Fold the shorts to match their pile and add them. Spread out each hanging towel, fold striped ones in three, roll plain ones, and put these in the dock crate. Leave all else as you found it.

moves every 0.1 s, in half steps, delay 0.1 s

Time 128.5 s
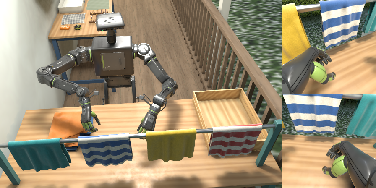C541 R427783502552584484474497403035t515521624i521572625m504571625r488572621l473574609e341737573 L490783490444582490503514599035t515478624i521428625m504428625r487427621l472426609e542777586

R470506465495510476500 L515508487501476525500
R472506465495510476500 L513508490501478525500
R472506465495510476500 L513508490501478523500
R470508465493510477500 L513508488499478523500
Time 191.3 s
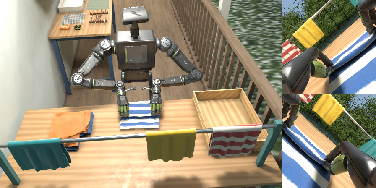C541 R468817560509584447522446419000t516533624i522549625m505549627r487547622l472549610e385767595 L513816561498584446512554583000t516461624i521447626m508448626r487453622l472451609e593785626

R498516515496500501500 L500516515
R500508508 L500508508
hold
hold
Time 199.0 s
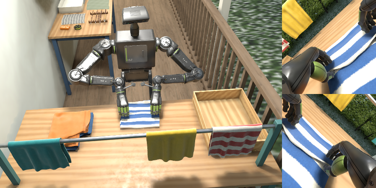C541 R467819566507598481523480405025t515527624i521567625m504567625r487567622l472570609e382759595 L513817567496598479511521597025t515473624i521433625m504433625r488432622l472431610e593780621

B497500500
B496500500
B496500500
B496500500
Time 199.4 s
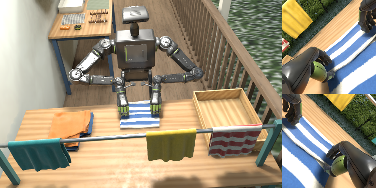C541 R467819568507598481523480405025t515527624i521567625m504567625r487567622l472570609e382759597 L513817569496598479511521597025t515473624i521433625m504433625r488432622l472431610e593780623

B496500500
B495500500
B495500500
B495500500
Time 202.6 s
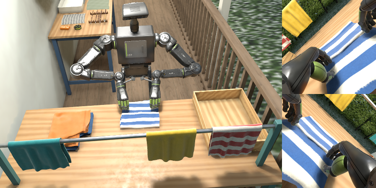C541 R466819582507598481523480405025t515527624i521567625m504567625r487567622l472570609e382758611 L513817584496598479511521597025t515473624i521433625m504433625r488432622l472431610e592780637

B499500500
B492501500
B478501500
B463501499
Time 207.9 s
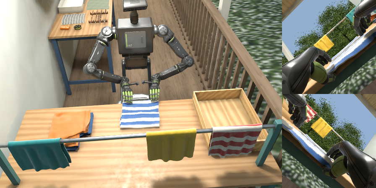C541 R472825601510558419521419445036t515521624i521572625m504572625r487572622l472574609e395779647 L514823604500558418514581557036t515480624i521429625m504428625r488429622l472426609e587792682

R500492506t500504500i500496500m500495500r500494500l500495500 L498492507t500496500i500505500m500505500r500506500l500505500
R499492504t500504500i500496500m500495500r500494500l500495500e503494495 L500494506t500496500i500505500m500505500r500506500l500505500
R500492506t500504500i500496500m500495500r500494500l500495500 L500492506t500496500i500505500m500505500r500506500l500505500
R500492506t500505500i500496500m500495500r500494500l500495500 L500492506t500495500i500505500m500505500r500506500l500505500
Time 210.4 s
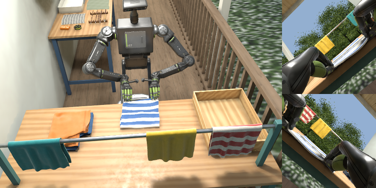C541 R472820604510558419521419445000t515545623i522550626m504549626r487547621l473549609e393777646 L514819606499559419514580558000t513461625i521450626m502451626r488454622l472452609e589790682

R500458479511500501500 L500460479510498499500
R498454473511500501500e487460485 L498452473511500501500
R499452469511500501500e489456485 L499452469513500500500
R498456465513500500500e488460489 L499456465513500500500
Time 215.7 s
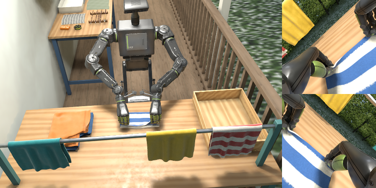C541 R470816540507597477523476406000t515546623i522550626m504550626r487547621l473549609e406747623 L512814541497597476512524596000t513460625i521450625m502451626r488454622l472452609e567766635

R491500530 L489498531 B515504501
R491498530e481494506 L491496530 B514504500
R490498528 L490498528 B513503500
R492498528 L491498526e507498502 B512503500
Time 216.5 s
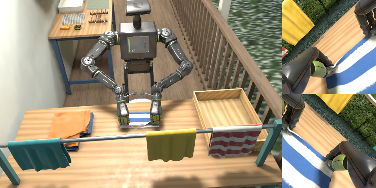C541 R470816540507597477523476406000t515546623i522550626m504550626r487547621l473549609e401747616 L512814541497597477512524596000t513460625i521450625m502451626r488454622l472452609e575768627

R498496507 L498498507
hold
hold
hold
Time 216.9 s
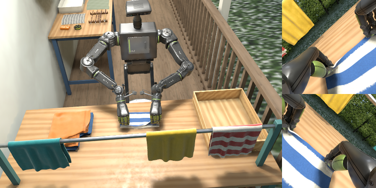C541 R470816540507597477523476406000t515546623i522550626m504550626r487547621l473549609e400747615 L512814541497597477512523597000t513460625i521450625m502451626r488454622l472452609e575768627

hold
R500498500502500499500 L500498500502500499500m504513493
R500498500504500501500t504525487i497485493m501493495r500505501l498504501 L500498500504500501500t506468484i498516492m503507495r499496500l499495501
R501498497509500501500t501499499i500504499m500510499r499518502l496515502 L501498497509500501500t503493496i500496500m501492500r498480503l497486502
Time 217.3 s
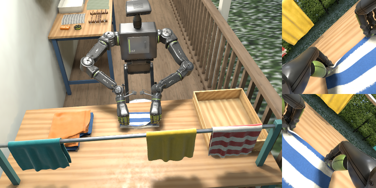C541 R470816540507597478523477405000t515546623i522550626m504550626r487547621l473549609e401746615 L512814541497598478512522597000t513460625i521450625m502451626r488453622l472452609e575768626

R501498497511500501500t500475502i499523501m500524499r499527501l499527501 L501498497511500501500t502519500i500478501m501474501r499473502l499474501
R501496497511500501500t499469503i497526501m499526499r500527500l501527499 L501498497511500501500t502527500i500472499m500472500r500474500l501474499
R501498497511500501500t499466501i499519500m500522499r501516499l503518498 L501498496511500501500t502530501i499473499m502479499r502487498
R501498496511500501500t499484500i498512499m500510500r501508499l502508498 L503496495511500501500t500514500i499487499m501490499r501492498l502491498
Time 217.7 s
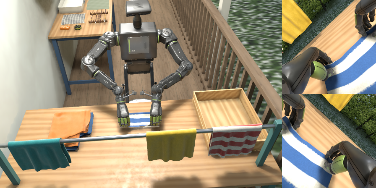C541 R470816539506599486523485404034t515524625i523571627m504574625r487575622l471577610e404744614 L512815540496599486512515598037t515478625i521427626m503426626r487426623l471425610e572766625

R501496496511500501500t500494499m500503500l501503499 L501496497511500501500t500504500i500497500m501497499l501496499
R501496497511500503500 L501498497511500501500t500499500r500497499
R501498497511500503500t500501500m500499500 L501498496511500501500
R501498497511500501500 L501498496511500501500t500499500l500499500
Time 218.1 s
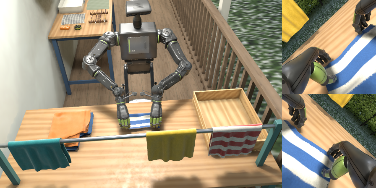C541 R470816538505600494523493403051t515514624i521579626m504581625r487580622l472582609e407742612 L512815539495600494512506599051t515487624i521420625m504420625r487421622l472419609e570764623

R501498497511500501500i499502500m500498500 L501498497510500499500
R499498498508500500500e515494495 L501498497508500500500
R502496499506500500500 L500498500504500501500
L501496502503500501500
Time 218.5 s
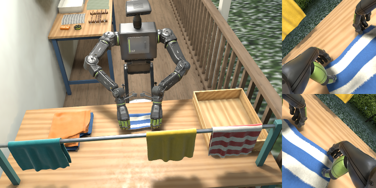C541 R470816538505600502523501403050t515514624i521579625m504580625r487580622l472582609e410741611 L513815538495600502512499599051t515486624i521420625m504420625r487420621l472418609e567763622

Rm501498500 L501498502
R499498503500500500500
hold
hold
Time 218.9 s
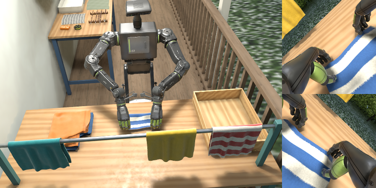C541 R470816538504600503523502403050t515514624i521579625m504580626r487580622l472582609e410741611 L512815538495600502512498599051t515486624i521420625m504420625r487420621l472418609e567762621

hold
Rm501498499
hold
Ri500503499 L503498501
R499498503
Ri500503500
R501498502
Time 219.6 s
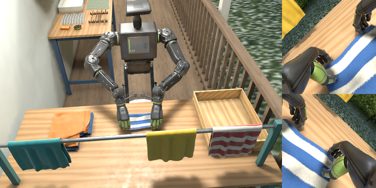C541 R470816538505600503523502403050t515514624i521580625m504579625r487580622l472582609e410741611 L513815538495600502512498599051t515486624i521420625m504420625r487420621l472418609e567763622

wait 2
Rm500499500
Ri500501500
R501498502t500495500i500506500m500504500r500505500l501503500 Lt500505500i500495500m500495500r500495500l501497500
R499498498m500505500
R501500496t500496500i500506500m500505500l500503500 L499500504
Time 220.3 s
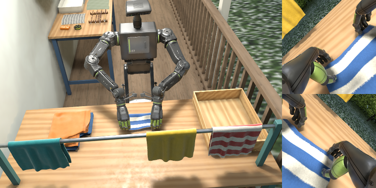C541 R470816537505600503523502403058t515511624i521584625m504583625r487583622l473584609e410741611 L513815538495600502512498599057t515489624i521417625m504417625r487417621l473416609e567763622

R502504493i499504500m500503500l499503500 L497504505i500499500l500498500
R502508493 L500508506
R499512498i499501500l500501500 L499512504
R499512504 L501512502
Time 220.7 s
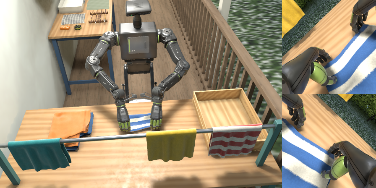C541 R470818536505600503523502403062t515509624i521587625m504586625r487585622l472587609e412743611 L512817539495600502512498599060t515491624i521416625m504416625r487416621l473414609e567764622

R499510504i500499500 L501510502
R499506504m500499500 L501506504
Ri500498500m500499501
Rm500499501
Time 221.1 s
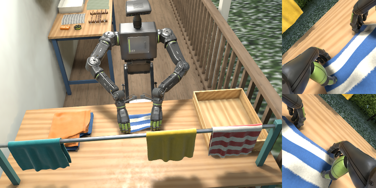C541 R470820536505600503523502403061t515509624i521586625m504585625r487585622l473587609e412744611 L512819539495600502512498599060t515491624i521416625m504416625r487416621l473413609e566765622

Ri499498500
Rm500499500
R501500502 L501500502
R501506502i500499500 L499506503
R501512504i500499500 L499512503
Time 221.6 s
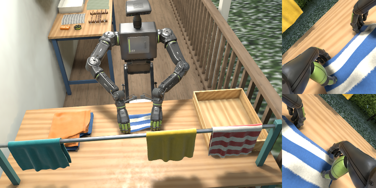C541 R470821536505600503523502403060t515509624i521585625m504584626r487585622l473587609e412745611 L512820539495600502512498599060t515491624i521416625m504416625r487416621l473413609e566765622

R501512504 L499510503
Rm501500499
L501506502
L501506502
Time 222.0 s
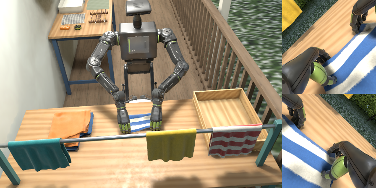C541 R470822536505600503523502403059t515509624i521584625m504584625r487585622l473587609e413745611 L512821539495600502512498599060t515491624i521416625m504416625r487416621l473413609e566765622

hold
Rm500501500
hold
L501506504
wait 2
Rt501500501m500501501
hold
Lt501500500
R499508504t501500500i500499501
Rt501499500
Rt501503500i500497500m500498500r500494500l500494500
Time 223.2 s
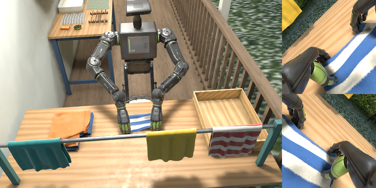C541 R470822536505600503523502403060t515510625i521584626m504585626r487584622l473587609e413745611 L512821539495600503512498599060t515490624i521416625m504416625r487416621l473413609e566765622

Rt501509499i500494499m500496499 L499506503
R499508504t501521497i500489498m500493498l500495500 L499506504t500495500i500505500m500505500r500505500l500505500
R498508507t503535492i499481497m500489498r500496500l500497500 L500506506
R498506507t504539489i499479496m500487498r500494500l500495500 L500506508t501495500i500505500r500505500l500505500
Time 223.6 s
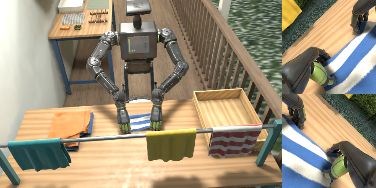C541 R470822537505600503523502403034t515525623i521572624m504577624r487578622l473580609e412745611 L512821539495600503512498599055t514489624i521419625m504419625r487419621l473418609e566765622

R498504507t503531489i499481496m500487498r500491500l500491500 L502506508t501495500i500505500m500505500r500505500l500505500
R498504507t502519493i500485496m501488498r500489500l500489500 L503506510i500505500r500505500l500505500
R499502509t502517493i500484496m501489498r500490500l500490500 L501506510t501495501i500505500m500505501r500505500l500505500
R499504509t502517492i500483495m501491498r500492500l500492500 L501506510i500505500m500504501r500505500l500505500
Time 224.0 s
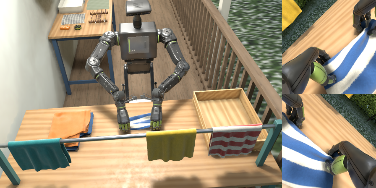C541 R470822538505600503523501403006t517543619i521564624m504565623r487567622l472569609e411745611 L512821541495600503512498599045t515485624i521425626m504424625r487425621l473423609e567766623

R497506511t502518491i499481494m500490498r500494500l500494500 L501506510t500496500i500505500m500505500r500505500l500505500
R497506511t502520491i499481494m500490498r500495500l500495500 L501508510t501496500i500505500m500506500r500505500l500505500
R497506511t502520490 L501508510t501496500i500506500m500506500r500505500l500505500
R497508511t502521489i499480493m500490497r500496500l500497500 L503506510t501496501i500506500m500505500r500505500l500505500
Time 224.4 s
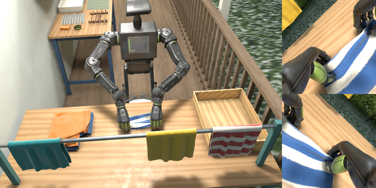C541 R470822539505600502523501403005t518543620i521563625m504563624r487560622l472562609e410745612 L513821542495600502512498599034t514480624i521431626m504431626r487431621l473430609e568766623

R497508511t502522488i499478492m500489496l500497500 L501506510t501496501i500506500m500506500r500505500l500505500
R497508511r500497500 L501508510t501496500i500506499m500506499r500505500l500505500
R495508512t502523488m501489496l500498500 L501508510t501495500i500506500m500506500r500505500l500505500
R495508512t502524488i499478492r500498499 L503508510t501495500i500506500m500506500r500505500l500505500
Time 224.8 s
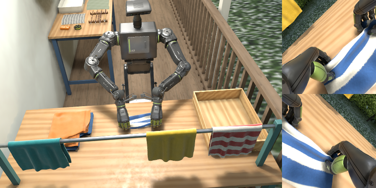C541 R469822540505600502523501403004t518543620i521563625m503562624r487557622l472559609e409745612 L513821543495600502512498599022t514474624i521438625m504437625r487437622l473436609e569766624

R497508511l500499500 L501506510t501496500i500505500m500505500r500505500l500505500
R497508511i498477491m501488496r500498500l500499500 L501506510t500495500i500507499m500506499r500505500l500505500
R497508511t501525487l500498500 L501508510t500495500i500507499m500507499r500505500l500505500
R496508514r500498500 L503506510t501495500r500505500l500505500
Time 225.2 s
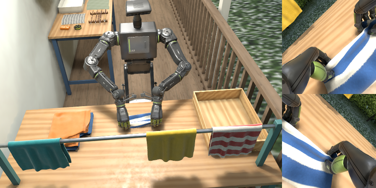C541 R469822541505600502523501403004t518543621i523562626m504561625r487556622l472557609e408744612 L513820544495600502512499599013t514470624i521442626m504442626r487443622l472442609e571766624

R496508514 L504506511t501495500i500507499m500507499r500505500l500505500
R495508512t501526486i497476491m501488495 L504508511t501499500i499504499m500507499r500505500l500505500
R495508512 L504508511i499502499m500507499r500506500l500505500
Rr500498500l500499500 Lt501497499i499504499m500504498r500506500l500504500
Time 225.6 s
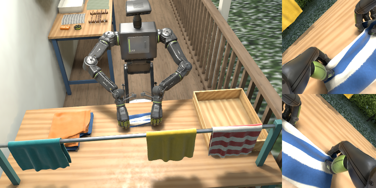C541 R469822543505600502524501403003t517543621i519563626m504560625r487555622l472556609e406744613 L513820546494600502512499599010t515470625i521443626m504446627r487449622l472448609e572767625

Ri501475490m501488495 Lt502482495i499511496m500506496
R495508506 Lt503468487i499519492m500509494
Rm501488495 Lt505459480i498523489m501512493
hold
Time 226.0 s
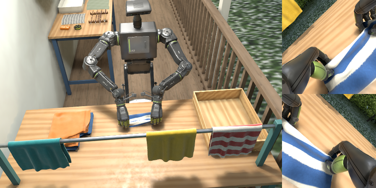C541 R469822543505600502524501403003t517543621i518562626m503560625r487553622l472555609e406744613 L513820546495600502512499599003t515465624i523448625m504447625r487452622l472451609e572767625

Rt503527486 L503508503
Ri502475490l501499500 Lm500512494
Lt505463481i497521490
Ri502474490m502487495r501499500 Li497522490
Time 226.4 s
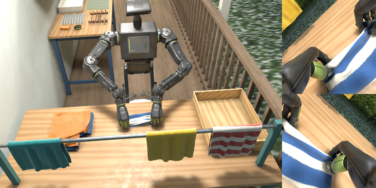C541 R469822543505600502524501403003t517544621i518563626m503560625r487553622l473555609e406744613 L513820546494600502512499599002t515465624i522447625m503447625r487452622l472451609e572767625

Rt503527485 Lt505462481m502513494
Li498523489
Ri499474489r500498499l500499500
Rm500486494
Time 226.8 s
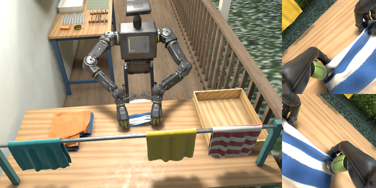C541 R469822543505600502523501403003t518543621i521562626m504560626r488553622l473554609e406744613 L513820546494600502512499599002t515465624i521447626m506448626r487452622l472451609e572767625

R498504507t502528485 L503504503
R495496506501502502500 L504496505499498498500
R494486508498502501500 L502486508497498497500m498513493
R495472512496500501500 L503474510495500497500
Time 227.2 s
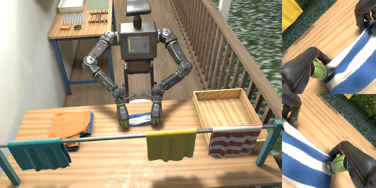C541 R469821544505600502523501403002t517543621i517562626m502559626r488552621l473553609e405743613 L513819547495600501511500599002t515465624i521447626m505448626r487452622l472451609e573766625

R496460514494500502500i502473489 L502462512495500497500t505461480i497523489m500514493
R498458513494502502500t503528484 L502458512496498499500i497524489m504513494
R498458515494502500500t503529484 L502460512494500500500
R501460516494500500500m501487494r500499500l500499500 L500462515494500500500t505460479
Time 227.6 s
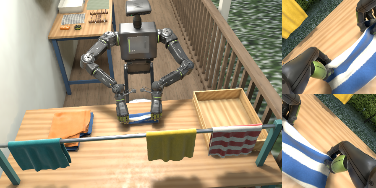C541 R468813546505600498522497403002t520543622i524561627m503558626r488551621l473553609e401739615 L513811549496600497511504599002t515465624i522448626m504449626r487453622l472451609e576764626

R501462516494500500500 L498462515494500500500i496524488m502514493
R499462517494500500500e489478505 L497462518494500500500
R498462520494500500500r500499500 L500464519494500500500t505459479
R498462520494500500500 L500464519494500500500i496525488
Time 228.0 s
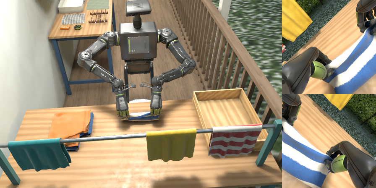C541 R468804550505600492522491403001t520543622i524561627m503557625r488550621l473552609e397735617 L513803552496600491511510599002t515465624i522448626m501450626r487453622l472451609e579762627

R501466516496500499500m502488495 L499468517496500499500
R500474515 L500474513497500499500t506458479
R499484511498500501500t500530484l500499500 L500482508
Ri495473489m501487494 L499492504t506457478m504514493
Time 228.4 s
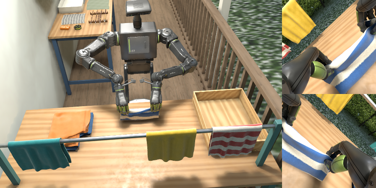C541 R468799552505599490522489403001t521543622i525561627m503557626r488550621l473552609e395733618 L513798554497599489511511599002t515466625i522448626m501450627r487453622l472451609e581761627

hold
Rt500530483 Lm504514492
Ri498471488m502487494r500499500l500499500
hold
Rt502531483
Rm502487494r500499500
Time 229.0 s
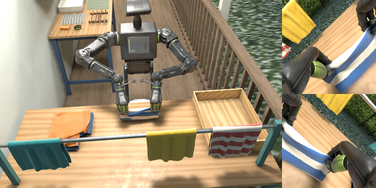C541 R468799552505599490522489403001t519544622i520562627m503557626r488549621l472551609e395733618 L513798554497599489511511599002t515466625i522448626m503450627r487453622l472451609e581761627

R501496502 L501496502
R503486503t502531482i499470487l500499500 L504486501498502501500e506488500
R508472504498504501500m502486493r500499500 L508472500496506501500
R515456508496508499500 L516458499496508501500
R523446512494510500500t501532482 L522448497494510502500
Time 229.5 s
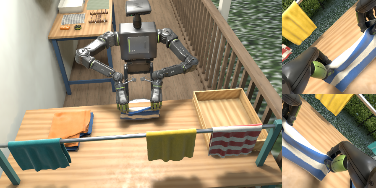C541 R469794553504599488520488403001t520543622i523561628m503557626r488548621l472550609e395731618 L514793554496599488514513598002t515465625i522448626m503450627r487453622l472451609e583758628

R525440513494510502500e523470493 L524440497494510502500
R527442513494510502500e527468492 L524442497494512502500
R529444514494512502500e525468494 L524444495494512502500
R529444514494512500500 L527446494492512500500
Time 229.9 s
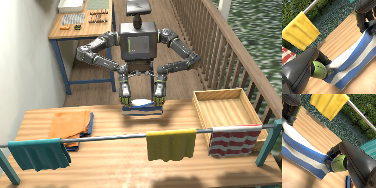C541 R475782555502599483512483402001t520544623i523561628m503557626r488548621l472550609e400724617 L519781552494598484522518596002t516465625i522448626m503450627r487453622l472451609e588753630

R532448515492512502500 L528448496492514500500
R534446517492514502500 L530446495492516502500
R537448518492516500500 L531450492492516502500
R539452517492516500500 L533452492490516503500e522482516
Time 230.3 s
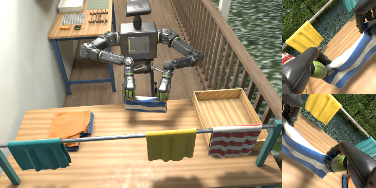C541 R484770558499597477500477403001t520544622i523561628m503557627r488548621l472550609e408718615 L527769550490597478534524591001t516465625i522448626m503450627r487453622l472451609e593749633

R543456518490516501500 L536458493490516503500e522486518
R546460519488518502500 L537462493490518501500e523490520
R550466520489520504500 L539468492488520502500
R551470522490520503500 L539470490489520504500
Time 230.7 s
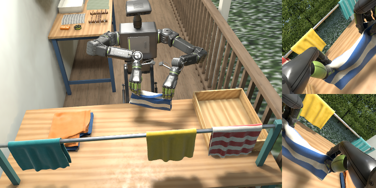C541 R492763561495595470489470405001t519544622i523561628m503557627r488548621l472550609e422713613 L534762548486595473544531584001t517465625i522447626m503450627r487453622l472451609e598747637

R543478518492518500500e569484499 L531478492490518503500
R531486513492514500500 L522488495492516502500
R515492508494508502500 L510494499
L503496501497502499500
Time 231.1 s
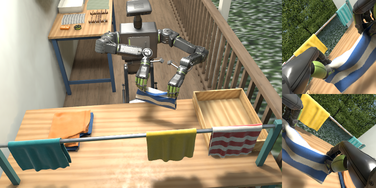C541 R500759563490594466480465409001t519544622i523561628m503557627r488548621l472550609e433710613 L539760546481593470553536577001t517464625i522447626m503450627r487453622l472451609e600747639

hold
hold
hold
L499498503
L496498501
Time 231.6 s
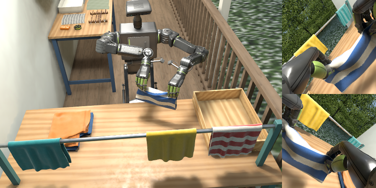C541 R500759563490594466480465409001t519544622i523561628m503557627r488548621l472550609e433710613 L539759546482593469553536577001t517464625i522447626m503450627r487453622l472451609e601747639

L494498502
hold
hold
hold
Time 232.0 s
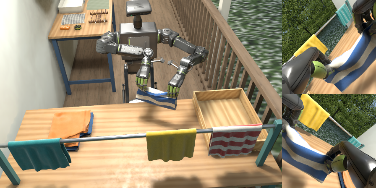C541 R500759563490594466480465409001t519544622i523561628m503557627r488548621l472550609e433710613 L539760546482593470553536577001t517464625i522447626m503450627r487453622l472451609e600747639

R499498503
B501501501
B503507509
B508517523
B513528538
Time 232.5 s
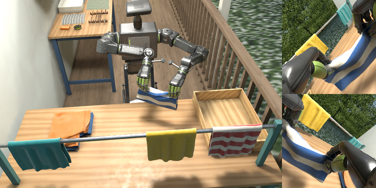C541 R506759563492594466483465408001t519544622i523561628m503557627r488548621l472550609e440710610 L546759547483594469551535579001t517464625i522447626m503450627r487453622l472451609e606747641

B516538551
B519546562
B521551568
B522553571
